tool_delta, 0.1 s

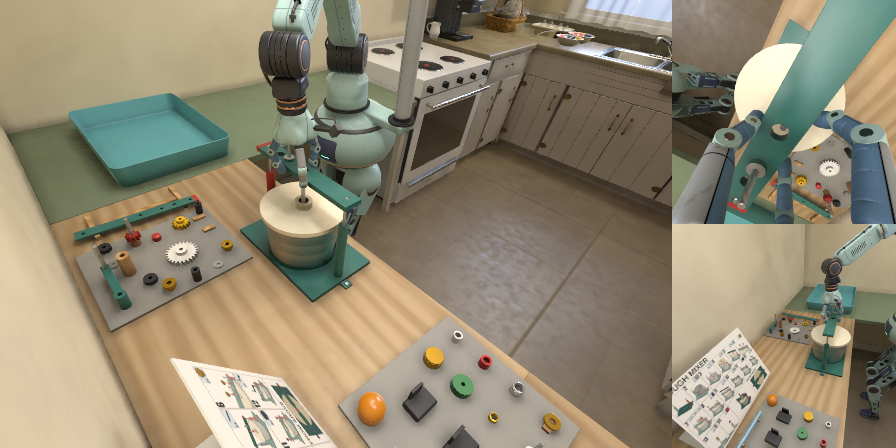R -51 416 672, 11 99 8, -73 13 -67, 66, tips 0 -36 156, 37 23 146, -37 23 146. Base. Camera 661, 5 64 76, 100 -7 0

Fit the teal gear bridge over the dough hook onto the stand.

R500500503500500500485t500518497i498494499m503493500 B500500500
